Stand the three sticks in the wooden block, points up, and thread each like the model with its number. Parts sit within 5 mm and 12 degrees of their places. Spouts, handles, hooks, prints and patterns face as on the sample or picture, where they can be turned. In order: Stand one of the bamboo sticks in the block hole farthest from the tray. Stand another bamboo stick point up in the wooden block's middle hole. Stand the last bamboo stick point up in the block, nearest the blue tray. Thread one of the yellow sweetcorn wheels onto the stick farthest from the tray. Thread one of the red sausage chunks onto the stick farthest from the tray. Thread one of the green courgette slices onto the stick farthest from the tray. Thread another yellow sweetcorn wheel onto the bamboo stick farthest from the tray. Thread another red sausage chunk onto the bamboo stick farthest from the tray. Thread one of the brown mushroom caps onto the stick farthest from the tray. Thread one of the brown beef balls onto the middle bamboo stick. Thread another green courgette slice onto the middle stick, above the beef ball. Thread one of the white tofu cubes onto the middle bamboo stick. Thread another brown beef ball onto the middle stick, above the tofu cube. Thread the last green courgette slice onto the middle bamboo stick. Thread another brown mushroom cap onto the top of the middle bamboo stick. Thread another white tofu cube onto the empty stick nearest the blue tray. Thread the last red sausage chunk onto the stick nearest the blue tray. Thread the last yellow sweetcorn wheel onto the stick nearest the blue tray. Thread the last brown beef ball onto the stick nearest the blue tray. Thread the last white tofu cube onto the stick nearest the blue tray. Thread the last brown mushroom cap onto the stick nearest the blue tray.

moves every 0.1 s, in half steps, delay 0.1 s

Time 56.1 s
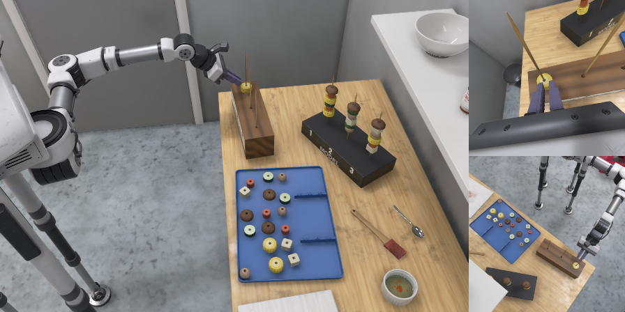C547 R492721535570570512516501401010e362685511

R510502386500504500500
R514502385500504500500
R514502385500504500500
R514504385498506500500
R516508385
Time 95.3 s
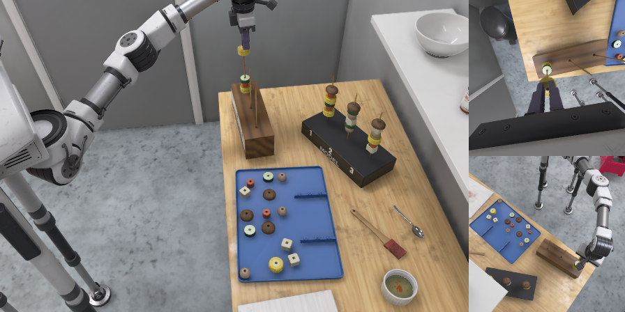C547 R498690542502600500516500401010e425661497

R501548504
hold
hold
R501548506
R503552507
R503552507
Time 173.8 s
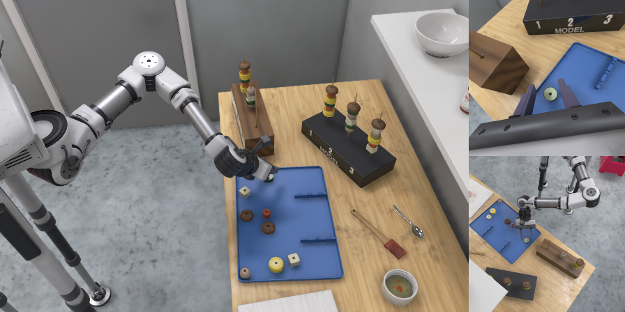C547 R515743462548570553575499433044e430678497

R500518500
R500534500
R498544500
R498542500e504516499
R500536500
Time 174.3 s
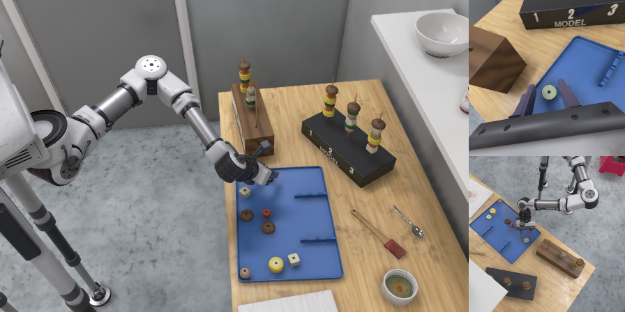C547 R515750462548570553575499433044e431682497

R500526500
R500514500
hold
hold
R500500500500500500497
R500500500500500500496
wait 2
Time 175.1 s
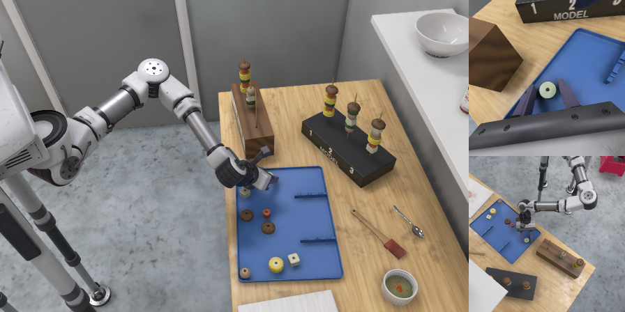C547 R515754462548570553574499433044e432683497

R500500500500500500497
hold
R500500500500500500497
hold
R500500500500500500497
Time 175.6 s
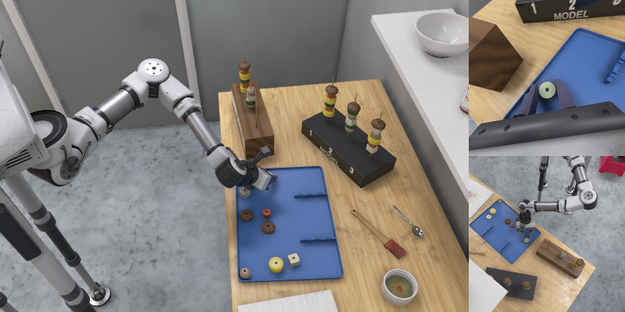C547 R515754462548570553574499433034e432683497

hold
hold
hold
R498474502
R495446507500502500500
R484426521500508500500
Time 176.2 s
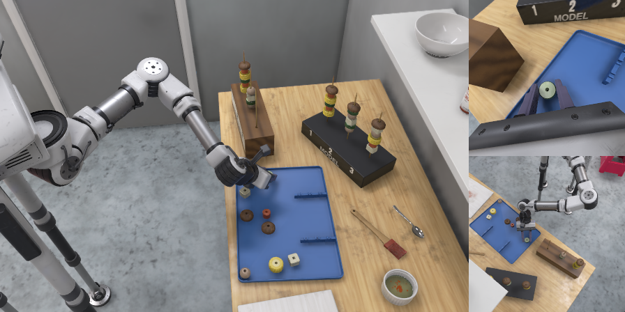C547 R514749463548570553574499433033e430681497

R471422535500516500500
R462422548500520500500
R459422555500524500500e389436540
R460424560500524500500
R464422560500526500500
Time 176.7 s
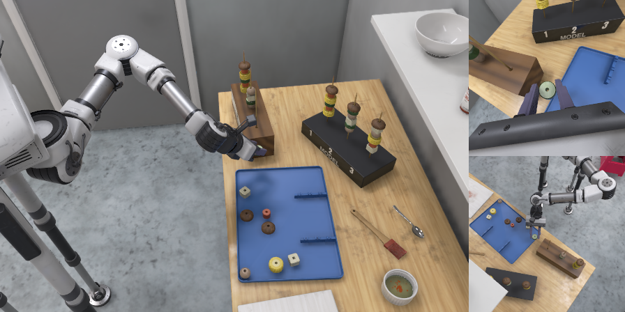C547 R505729475557570544561500421033e406666507

R470422561500526500500
R472420562500526500500
R476420563500526500500
R479420565500526500500e402500502
R483420566500526500500e414514502
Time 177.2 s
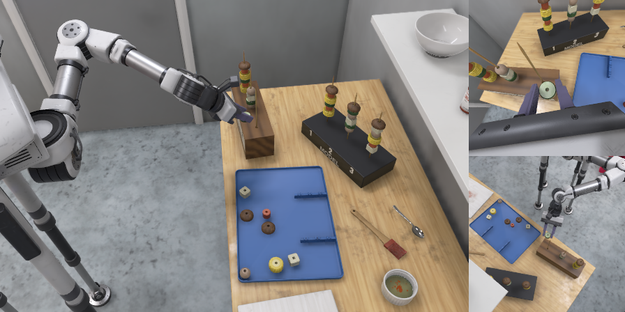C547 R498708490565570530541500409033e378658509

R485420566500526500500e429510499
R488420565500526500500
R488424563500526500500
R490436553500522500500
R492452539500518500500
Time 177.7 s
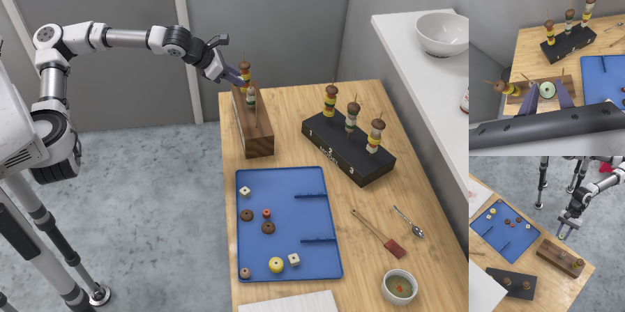C547 R494689506570570515521500402033e364660508

R498474520
R500490508502504500500
hold
hold
R515504517500500500497
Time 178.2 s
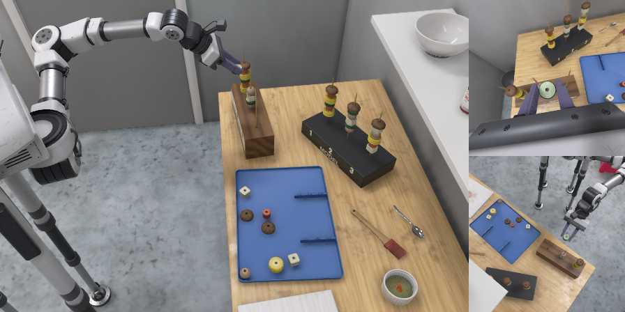C547 R494685509570570512516500401033e364661508

R532504535
R544506547
R546506548
R534516537
R520524522500498498497
